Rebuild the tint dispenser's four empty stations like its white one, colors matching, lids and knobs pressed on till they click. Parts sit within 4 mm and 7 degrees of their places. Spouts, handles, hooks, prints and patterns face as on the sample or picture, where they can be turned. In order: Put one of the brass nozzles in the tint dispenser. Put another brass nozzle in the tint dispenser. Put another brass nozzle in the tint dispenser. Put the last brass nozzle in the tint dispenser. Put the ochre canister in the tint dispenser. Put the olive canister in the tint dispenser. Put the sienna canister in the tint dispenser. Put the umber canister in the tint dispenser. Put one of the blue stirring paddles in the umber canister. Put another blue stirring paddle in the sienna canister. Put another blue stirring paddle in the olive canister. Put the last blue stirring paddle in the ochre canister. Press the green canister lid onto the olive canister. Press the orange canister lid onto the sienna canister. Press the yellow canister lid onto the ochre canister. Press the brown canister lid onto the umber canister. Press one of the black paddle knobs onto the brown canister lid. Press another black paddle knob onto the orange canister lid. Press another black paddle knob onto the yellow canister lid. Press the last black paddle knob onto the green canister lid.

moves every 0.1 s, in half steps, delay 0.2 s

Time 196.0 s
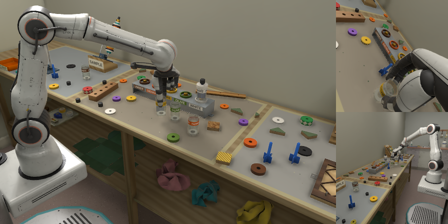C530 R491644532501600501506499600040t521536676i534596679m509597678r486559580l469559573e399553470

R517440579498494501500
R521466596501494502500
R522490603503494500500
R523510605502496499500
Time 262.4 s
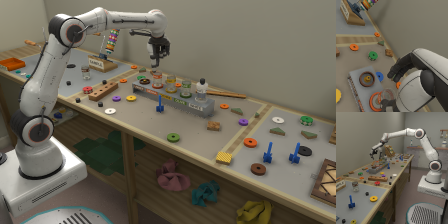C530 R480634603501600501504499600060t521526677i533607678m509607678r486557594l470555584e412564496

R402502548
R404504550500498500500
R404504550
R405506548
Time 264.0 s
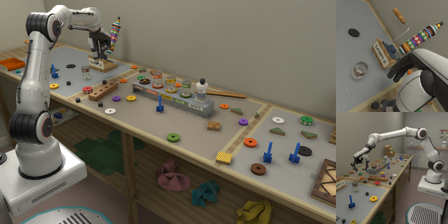C530 R399640646501600500503500600060t521526677i533607678m509607678r486557594l470555584e386565512

R417520541501498502500
R439522529
R463520517
R487510506
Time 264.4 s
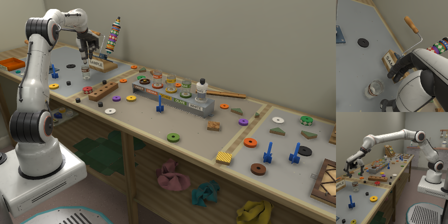C530 R378645658501600500501500600060t521526677i533607678m509607678r486557594l470555584e380572521

hold
R502496496
hold
hold
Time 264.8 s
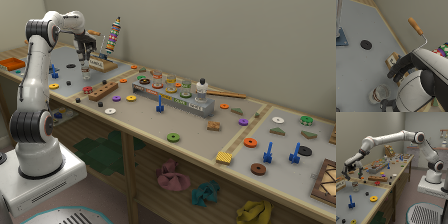C530 R375647660500600500501500600060t521526677i533607678m509607678r486557594l470555584e378574523

hold
hold
R500496497
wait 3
R500518497
R499538498
R500546500
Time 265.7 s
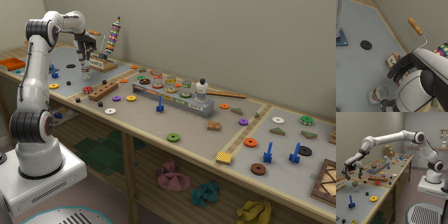C530 R375647660500600501501499600060t521526677i533607678m509607678r486557594l470555584e378574523

R500540497
R500530497
R500518497
R500506497
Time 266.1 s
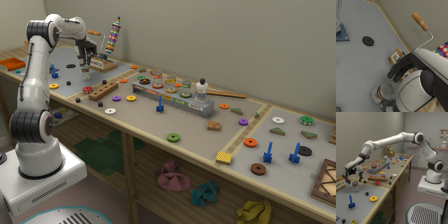C530 R375656660500600500501500600060t521526677i533607678m509607678r486557594l470555584e378575525

hold
hold
hold
Rt500506500i500494500m500495500
hold
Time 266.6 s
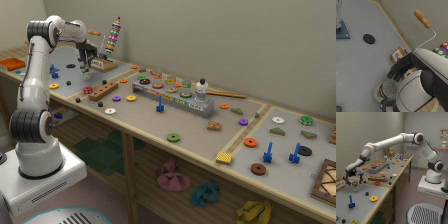C530 R375659660500600500501500600060t521526677i533607678m509607678r486557594l470555584e378575525

R500498497i500494500m500495500
Rt500504500i500494500m500495500
Rt500504500i500494500m500495500
Ri500494500m500495500
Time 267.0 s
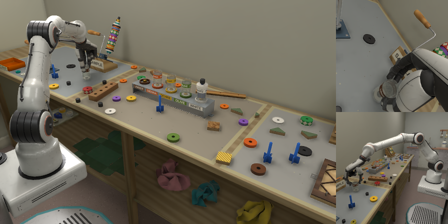C530 R375659660500600501501499600048t521532677i533601678m509602678r486557594l470555584e378575525

Rt500499500i500498499m500495500
Rm500499500
Rt501506499i500496499m500499499r500500499
Rt501513498i500494500m500498499r500500496l500501497
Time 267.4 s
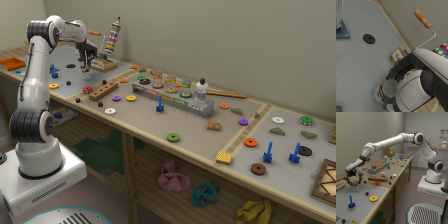C530 R375659660500600501501499600043t521532677i534596678m509596678r486557594l470555584e378575525

Rt501516497i499493499m500495498l501500496
Ri499492498r500500496l501501496
Rt502514497i499491498m500493498r500500496l501501496
Rr500500496
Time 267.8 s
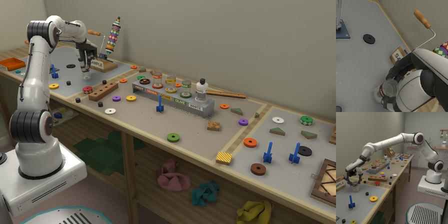C530 R375659660500600501501499600040t521535676i534596678m509597677r486557590l470556581e378575525

Rr500501496l500501497
Rr499501496l500501497
hold
R502488496500502500500t503523494i498487497m499490497r499501497l500501497
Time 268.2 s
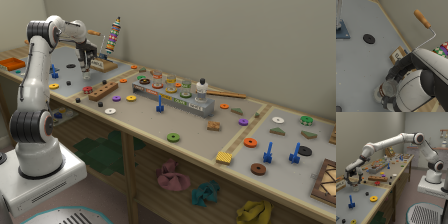C530 R375659660500600501501499600039t521535676i534595678m509596677r486557586l470557578e378575525

R509470492500504500500t504535489i497481494m499485494r500502498
R529458485502508499500t505536488m499484494r500502498l500501498
R557456469500510500500t505536489i497480494r500502498
R577462458500508500500l500501499
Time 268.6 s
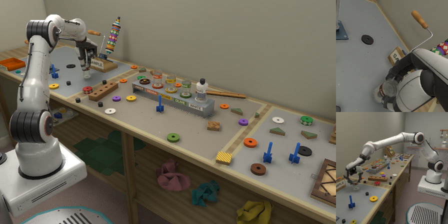C530 R375657660500600501503499600038t521536676i534595678m509596677r486558582l469559574e378574524

R586466454500508500500r499502498
R589470451498508501500
R590470453497506500500
R590472453499504498500
